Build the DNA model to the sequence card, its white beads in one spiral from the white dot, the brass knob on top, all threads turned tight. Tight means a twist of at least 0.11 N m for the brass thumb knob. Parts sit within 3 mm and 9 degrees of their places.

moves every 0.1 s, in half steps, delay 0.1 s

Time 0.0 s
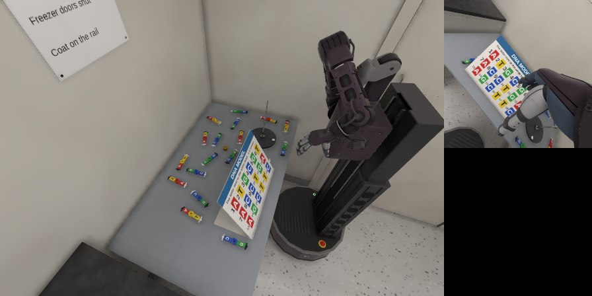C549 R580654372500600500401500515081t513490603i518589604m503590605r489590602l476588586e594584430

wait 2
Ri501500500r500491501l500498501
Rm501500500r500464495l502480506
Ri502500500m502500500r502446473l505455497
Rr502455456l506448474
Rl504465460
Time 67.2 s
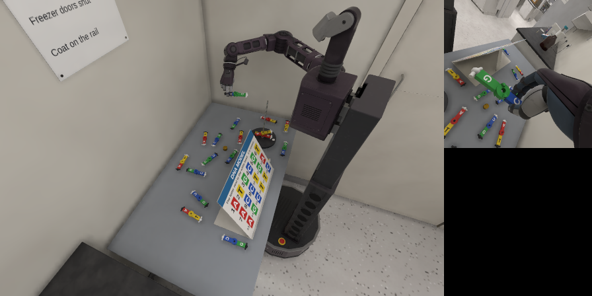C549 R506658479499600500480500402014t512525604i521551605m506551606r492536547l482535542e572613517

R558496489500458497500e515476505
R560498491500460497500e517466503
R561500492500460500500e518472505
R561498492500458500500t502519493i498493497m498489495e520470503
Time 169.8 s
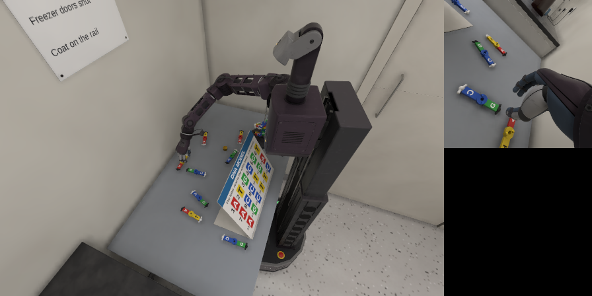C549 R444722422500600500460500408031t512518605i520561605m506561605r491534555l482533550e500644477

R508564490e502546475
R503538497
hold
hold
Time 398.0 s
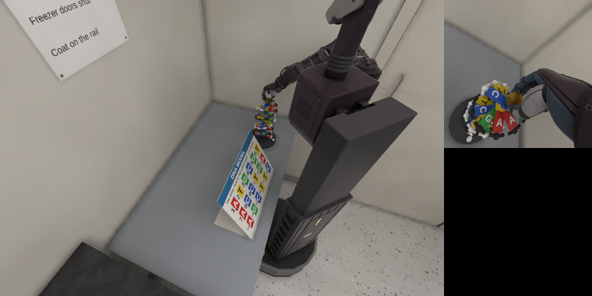C549 R556672481500600500439500579020t513523605i521555606m505555605r492534548l482533544e629607486

R497498495501576498500e377414506
R499498496501576498500e363394491
R499496498501578498500e371404477
R499496498501578498500e391430472
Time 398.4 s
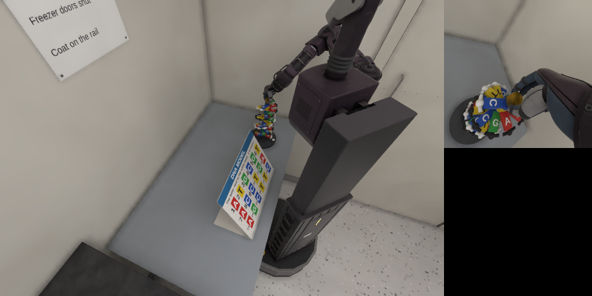C549 R556672481500600499481501598020t512523604i521555606m505555605r491535547l482534543e611594487

R499496496501578498500e409454469
R501498496501578498500e420464468
R499498496501578498500e425464463
R499496496501578498500e434468464
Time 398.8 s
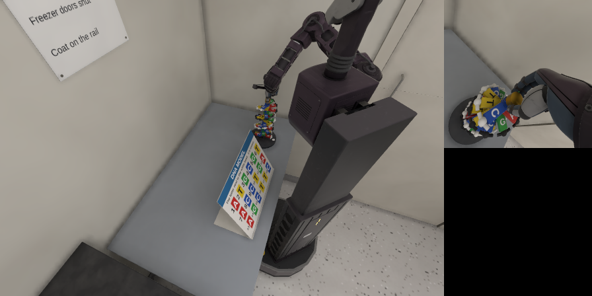C549 R556672481500600500534500594020t513523605i521555606m505555605r491535547l482534543e592584481

R499496496500578500500e454486474
R499498496500576500500e469500485
R499498496500576500500e447476461
R499496496501576498500e433464445
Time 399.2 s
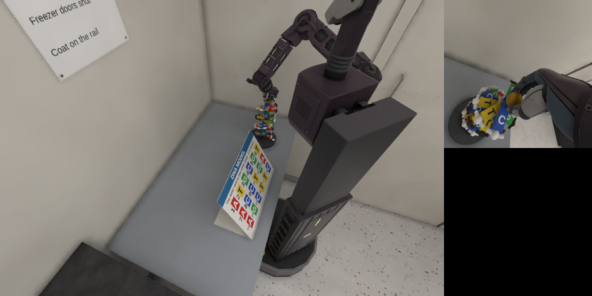C549 R556672481500600500577500563020t513523605i521555606m505555605r491535547l482534543e582580476

R496494499501562498500e452476459
R496496499498534499500
hold
hold
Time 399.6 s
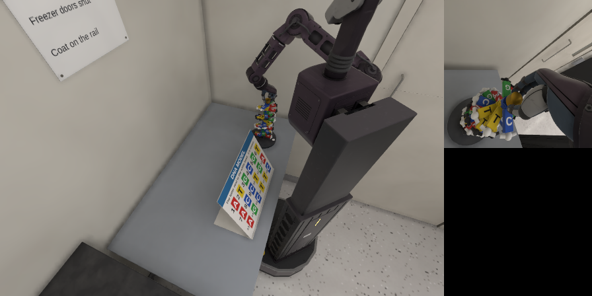C549 R556672481501600500596499527020t512523604i521555606m505555605r491535547l482534543e573576468

R499496498500500500500t502515496i498490497m500493497r500501499l500501500
Rt501506499i499496499m500497499r500501500l500501500
Rt500499500i500501500m500501500r500499500l500499500
Rt500497500i500503500m500503500r500499500l500499500
R499496496t500495500i500505500m500505500
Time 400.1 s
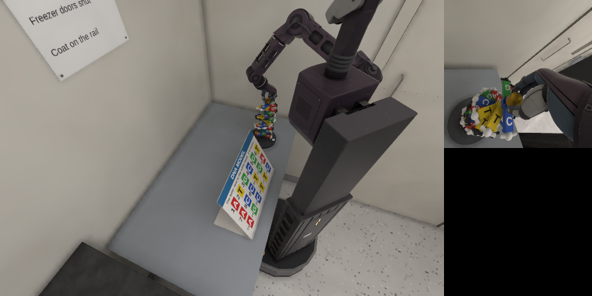C549 R556672481501600499596500526022t512522605i521556606m504556606r491536547l482535543e573576468

Rt501492499i499509499m500508499r500499502l501499502
Rt501494500i499507500m501506500r500499505l501499504
Rt500497500i499503500m501503500
R501500498500498500500
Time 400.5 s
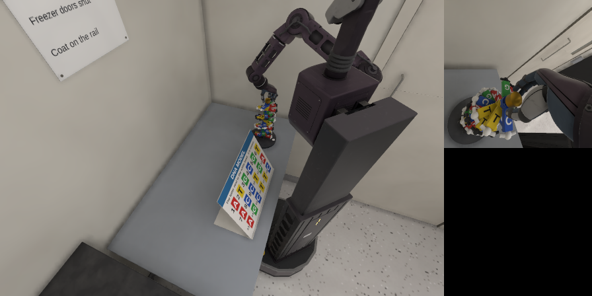C549 R555672481500600499596500526036t513515604i520564605m505564605r492534549l482533545e573576468

R501500498502488501500r500500502l500500501
R501498498502474501500r500500502l500500501e508494502
R501498496502454501500l500500501e521496513
R501498496500438500500r500500502l500500501e534506525
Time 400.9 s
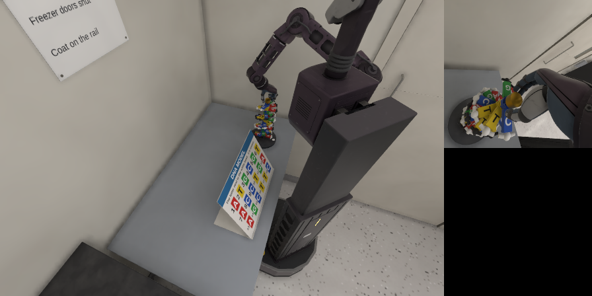C549 R556672481500600500594500534037t512515604i520564606m505564605r492534553l482533547e573575468

R501500498500422500500l500500501e546512534
R500500500500410500500r500500502l500500501e554512537
R498500499501402502500l500500501
R499500498499400502500l500500501e555502527
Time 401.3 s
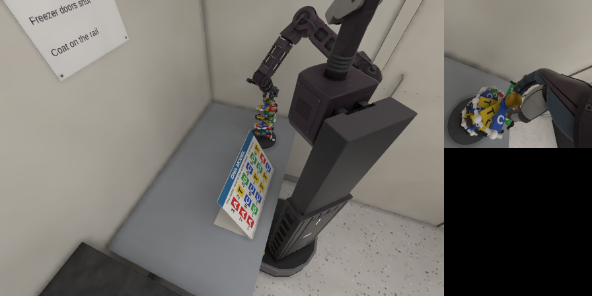C549 R556672481501600500565500576037t512515604i520564606m505564605r492534555l482533548e581577474

R499498496500398500500e577516537
R499500498500400500500l501500501e594528542
R500500500501402502500
R500500500499402502500e607522527
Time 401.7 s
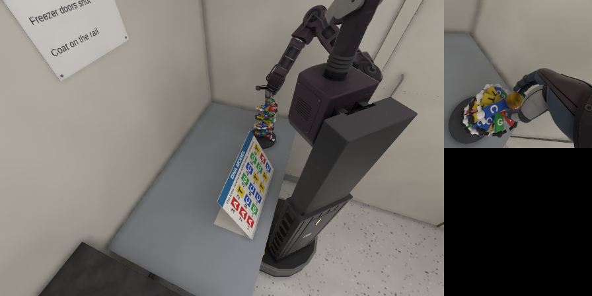C549 R556672480501600500501500600037t512515604i520564606m505564605r492534556l482533549e595579481

R499498498499400502500e626536525
R500498500499398502500e637544517
R502500501501400502500e620540504
R502500501502400501500e599528496
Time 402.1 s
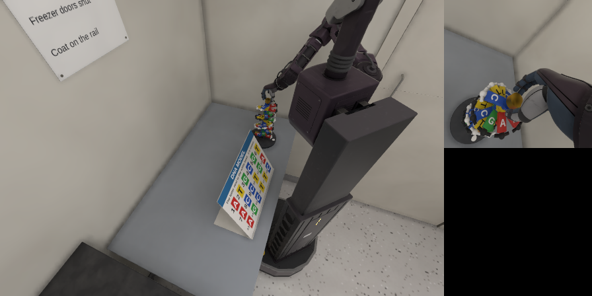C549 R556671480500600499437501577037t512515604i520564606m505564605r492534556l482533550e618585485

R498500499500402500500e559504492
R496500499498402499500e509470492
R494498500499424502500
R496498501499450502500e464454494
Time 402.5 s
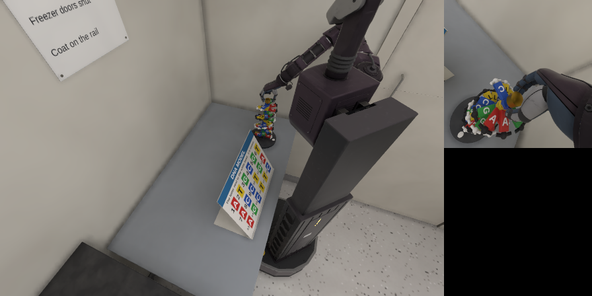C549 R556672480501600500402501520037t512515604i520564606m505564605r492534556l482533550e630586484

R498498499499470502500e474476496
R500498500499480502500e486488498
Re498496499
R498500499500496500500e500500500
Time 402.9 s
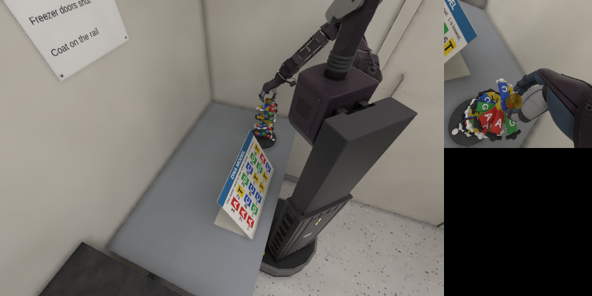C549 R556672481499600500400499492037t512515604i520564606m505564605r492534556l482533550e624580483

hold
hold
hold
hold
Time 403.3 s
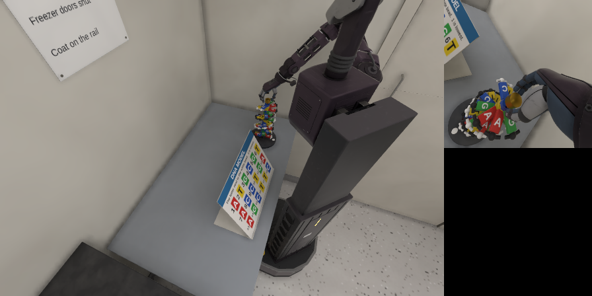C549 R556672481499600500400499491037t512515604i520564606m505564605r492534556l482533550e624580483

Rt500505500i500494500m500495500
hold
Rt500505500i500493500m500495500e512506501
Rt500504500i500493500m500495500
R501500498t500504500i500493500m500495500
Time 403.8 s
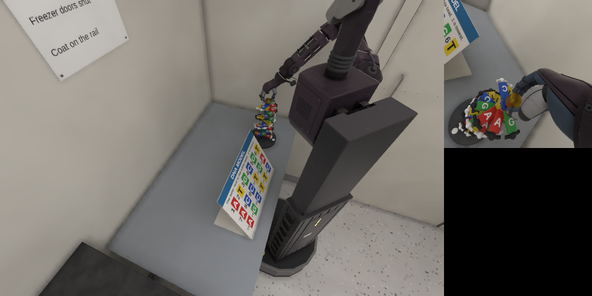C549 R556672481500600500400500491027t512519605i520558606m505559605r492534556l482533550e625580484

Rt500504500m500495500
Rt500501500i500496499m500499500
Rt501508498i499493497m500497498r500500499
Rt501515496i499490497m499494497r500500497l500500498
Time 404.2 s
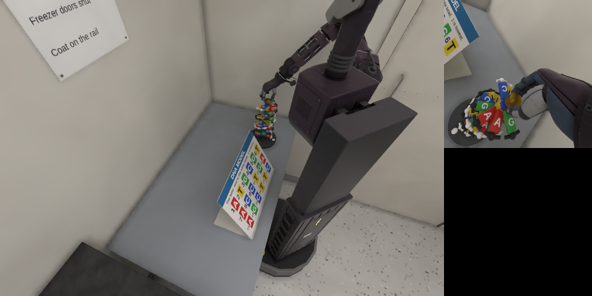C549 R556672481499600500400499491023t512521605i520555606m505556606r492534556l482533550e625581484

Rt502519494i498488496m499491496
R499500496
R500502494501506498500i498486496r500500498l501500498
R500502494501516498500t501513496i498488497m500494498r500500498
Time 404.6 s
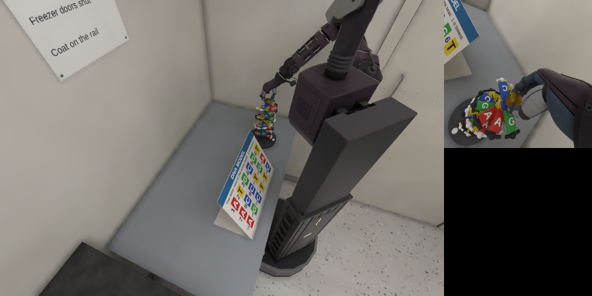C549 R556672481500600500400500491019t512523604i520555606m505554605r492533553l482533548e625581484

R501502496501532498500r500500498l501500498
R501502496501548498500t503516495r500500498l500500498
R501502498502566499500t505518495i498488496m500493497r500500498
R501502498502576501500m500492497r500500498l500500498
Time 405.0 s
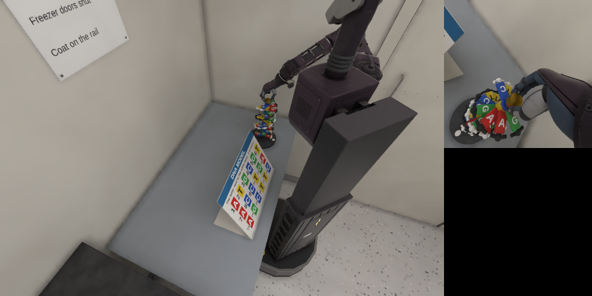C549 R556672481501600500401501516019t510523604i520554606m505555605r492533551l483533545e635593484

R501502498501580502500r500501498e502556501
R501502498502578501500l500501499
R501502498500578500500
R501502496500578500500e447516511
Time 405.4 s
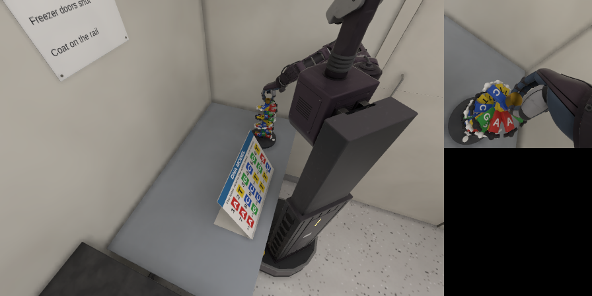C549 R556672481500600500423500564019t511523604i520555606m505554605r492534549l482534544e636605485

R499502496500578500500i498487496m500493498r500501499l500501499e427492514
R497502495501578498500
R497502495501578498500e365396504
R499502496501578498500e356384487
